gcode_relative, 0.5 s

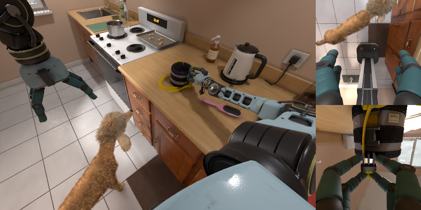R 520 -623 316, 95 -29 -14, 29 96 0, 27, tips 19 -21 131, 19 22 131, -19 10 131, -19 -10 131. L 472 -1 494, 0 0 -100, 0 -100 0, 112, tips 19 66 131, 19 -66 131, -19 -66 131, -19 66 131. Camera 111 -43 767, 53 -41 -74, -61 -79 0

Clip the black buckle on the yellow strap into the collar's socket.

T1 G91 G1 X2.2 Y-26.4 Z0.6 A-1.5 B-4.5 C15.5 S12.3
